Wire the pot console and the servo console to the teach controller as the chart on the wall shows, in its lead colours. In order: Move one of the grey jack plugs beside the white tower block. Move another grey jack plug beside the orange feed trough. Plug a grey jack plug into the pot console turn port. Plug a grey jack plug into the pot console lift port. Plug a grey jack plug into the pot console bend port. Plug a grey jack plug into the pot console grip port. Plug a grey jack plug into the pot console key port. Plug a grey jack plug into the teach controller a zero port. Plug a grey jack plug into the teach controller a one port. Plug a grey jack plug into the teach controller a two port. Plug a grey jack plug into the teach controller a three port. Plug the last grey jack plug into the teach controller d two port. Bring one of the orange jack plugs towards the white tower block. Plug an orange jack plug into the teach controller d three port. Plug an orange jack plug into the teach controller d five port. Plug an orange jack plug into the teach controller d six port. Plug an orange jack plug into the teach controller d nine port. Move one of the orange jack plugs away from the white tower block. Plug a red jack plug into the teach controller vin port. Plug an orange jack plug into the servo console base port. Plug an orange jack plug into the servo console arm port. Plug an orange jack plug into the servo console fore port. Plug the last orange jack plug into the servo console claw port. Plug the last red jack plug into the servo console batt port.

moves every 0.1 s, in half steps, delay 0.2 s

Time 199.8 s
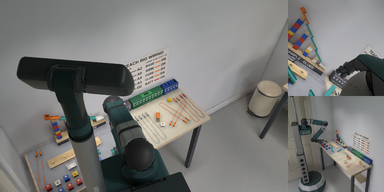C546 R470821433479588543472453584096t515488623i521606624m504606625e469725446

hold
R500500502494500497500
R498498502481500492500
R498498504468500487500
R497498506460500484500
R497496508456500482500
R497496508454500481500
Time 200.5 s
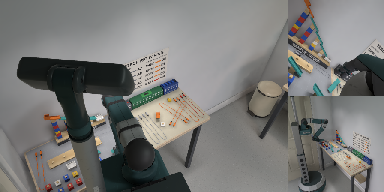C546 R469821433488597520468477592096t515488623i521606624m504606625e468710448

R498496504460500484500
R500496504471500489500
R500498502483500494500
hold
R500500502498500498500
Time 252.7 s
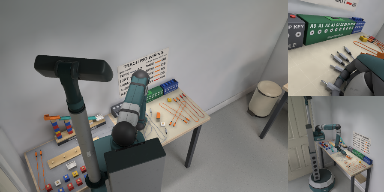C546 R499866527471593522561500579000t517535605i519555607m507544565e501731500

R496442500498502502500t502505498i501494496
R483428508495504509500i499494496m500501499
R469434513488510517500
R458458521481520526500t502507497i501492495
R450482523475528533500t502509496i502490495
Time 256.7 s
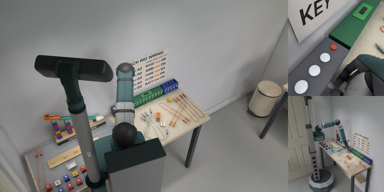C546 R471858547446584500570545556000t518536605i519556607m507545562e481718500

R500498502
R504500498t502510496i502488493
R502500498t501503499i501496498
R502496500500500500500t499499500i499501500
R508486499500502500500t499497500i498503499
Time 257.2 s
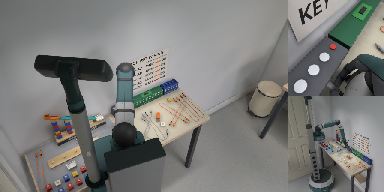C546 R471858547446584501570544556000t519536606i521556608m507545562e481718500

R519474494500504500500t499495500i499504499
R534458482500506500500t499493500i498508499m500499505
R545450473500506498500t500495500i499507500m500499506
R560460480505496493500t500498501m500501507
R569476491511484487500t500499501m500500506
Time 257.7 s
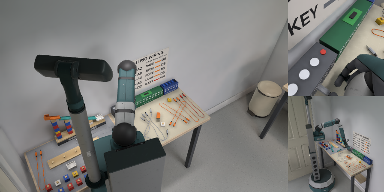C546 R479848543447585503573543553011t517528606i518565607m507544567e485710497

R572490500514472480500m500500505
R571496505515464474500i500501500m500499504
R567500507515460470500
R565504505515462468500t500499500
R565512505515464468500
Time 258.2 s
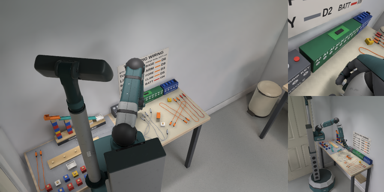C546 R496847543463593502562523575013t517528607i518567607m507544574e496707495

R565522505513466466500
R557532506509474471500
R545538503506482479500
R526526501505492487500
R510510501
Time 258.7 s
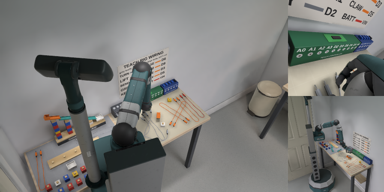C546 R512854545488599504542501591014t517527607i518567607m507544574e504715496

hold
R502500498
hold
hold
R482512516500496500500
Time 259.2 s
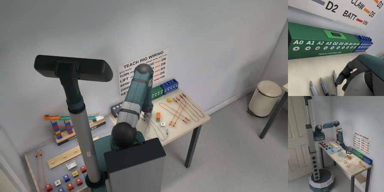C546 R513855545489599505542500591014t517527607i518567607m507544574e505717496

R465524532500492500500
R454534543498488500500
R454536543500488500500
R467536530
R483532514
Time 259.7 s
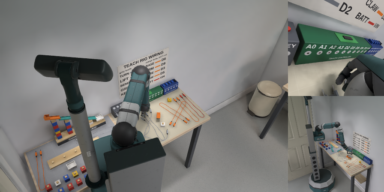C546 R504862553489599504535500594014t517527607i518567607m507544574e500724500

R496526500
R503518492
R508510485500502500500
R512504481500504500500
R516502476500504500500
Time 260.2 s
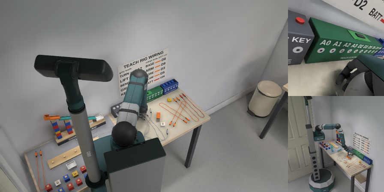C546 R504867553488599504535500594013t518527606i518567607m507544574e499730501

R516502476500504500500
R514502476500504500500
R514502478500504500500t499504500i500496500
R510502485
R505504493t499504500i500496500
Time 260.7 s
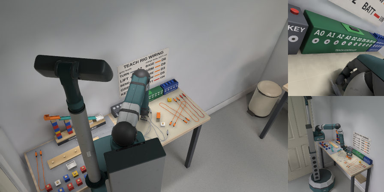C546 R508867547488599504538500592012t518528606i518566607m507544574e502729500

R504504498i500495500
R504504498t499502500
R504504498500500500500t499502500i500495500
Rt499503500i500495500
Rt500500501i500498501
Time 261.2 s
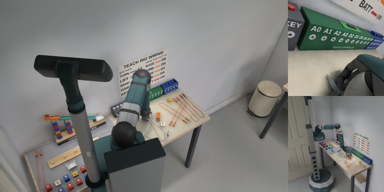C546 R509867546489599504539500592004t518532606i518560607m507544574e503729500

Rt501504498i501496498m500500499
Rt501510494i502491494m500500497
Rt502515492i503487491
Rt501512494i502489494m500500497
Rt501509497i501491497m500500497
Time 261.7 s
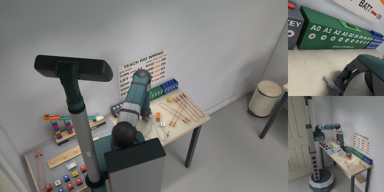C546 R509867546489599504539500592000t518535604i519556606m507544571e503729500

Rt501504499i501495499m500500499
R500500500t500500499i500499499m500500501
R500500500t501498501i500502499m500500502
Rt500496500i499504499
Rt500497501
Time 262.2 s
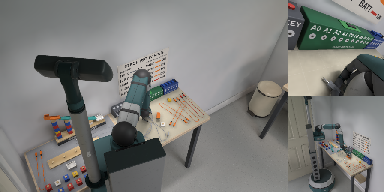C546 R509867546489599504539500592002t518534605i519558606m507544571e503729500

Ri500501500
Rt500499500
hold
Rt500499499
Rt500499499
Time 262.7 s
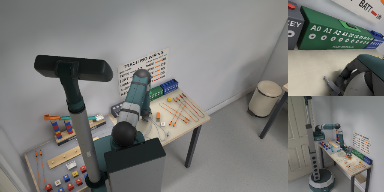C546 R509867546489599504539500592005t518532605i518560606m507544571e503728500

hold
hold
R498500500
R496500502
R496500502
Rt500503503i500497502m499500503
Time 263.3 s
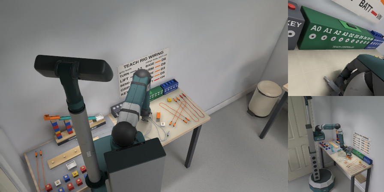C546 R509867546489599504539500592006t518531604i518560606m507544571e503729500

R500502500
R502502500t500503502i500496501
R504504498t500499500i499500500
R504504498t500504497i501495497m500500499
R504504498t501510495i502490494m500500497
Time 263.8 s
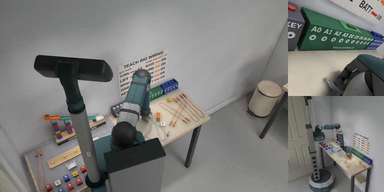C546 R509867546489599505539500592003t518533606i518557608m506543574e503728500

Rt501515492i503486491
Ri502488493m500500497
Rt502514493i503487493m500500497
Rt502512495i502488494m500500497
Rt502512494i501487493m500500497
